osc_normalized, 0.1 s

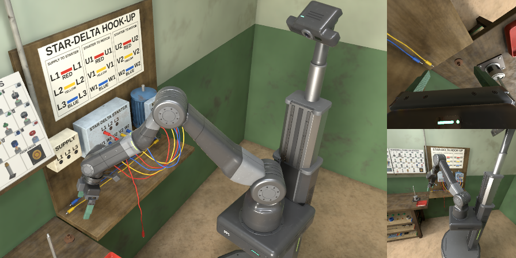R 475 -525 850, 35 -17 -92, 41 91 -1, 110. Base. Camera 939 465 1903, -60 -56 -57, -68 73 0

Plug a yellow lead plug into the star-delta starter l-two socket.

[0.029, -0.094, -0.097, -0.006, -0.003, 0.060, -1.00, 0.000, 0.000, 0.000]
